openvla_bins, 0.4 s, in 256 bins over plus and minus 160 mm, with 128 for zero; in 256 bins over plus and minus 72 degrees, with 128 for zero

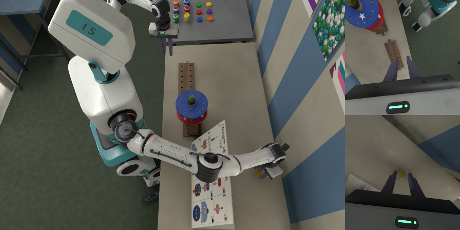R 419 273 1166, 8 49 87, 45 76 -47, 40. L -28 -315 1228, 8 49 87, -98 -10 14, 30. Base. Camera 1226, -8 -49 -87

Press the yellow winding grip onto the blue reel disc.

129 133 137 128 129 128 80 128 128 128 128 128 128 59 128 128 128
